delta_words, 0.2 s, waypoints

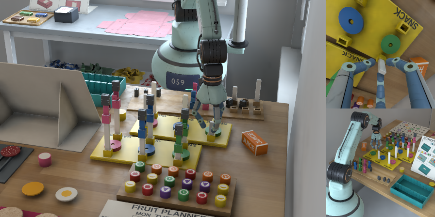R 164 790 1405, 3 100 -2, 97 -3 -23, 30, tips 0 -23 146, 20 11 146, -20 12 147. Base. Camera 862, 1 46 89, 100 -1 0

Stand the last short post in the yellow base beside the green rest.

R up 15 open 1t500500500i500500500m500500500 B500500500
